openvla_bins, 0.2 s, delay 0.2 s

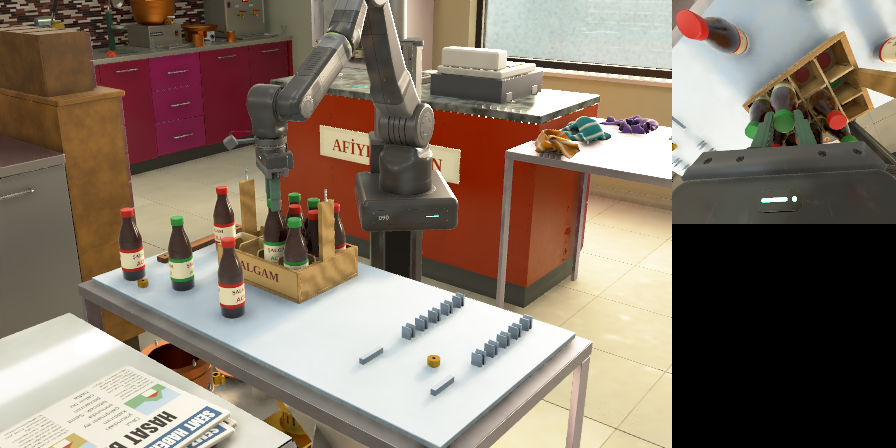R -138 -46 1627, 2 94 34, -31 -32 89, 28. Base. Camera 724, -2 -94 -34

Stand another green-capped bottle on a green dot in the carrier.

128 134 131 128 128 128 100 128 128 128
